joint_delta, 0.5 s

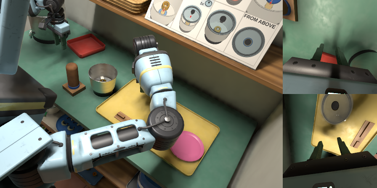R joints 128 37 -81 92 84 -94 -69, 608 -193 852, 18 1 -98, -82 -55 -16, 48. L joints 136 49 -91 101 -83 95 -127, 539 257 847, 0 0 -100, 0 100 0, 40. Torso joints 251. Base. Camera 9 -576 1505, 59 38 -71, 63 -77 12

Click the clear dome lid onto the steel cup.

R464589513460449567369503 B500500500
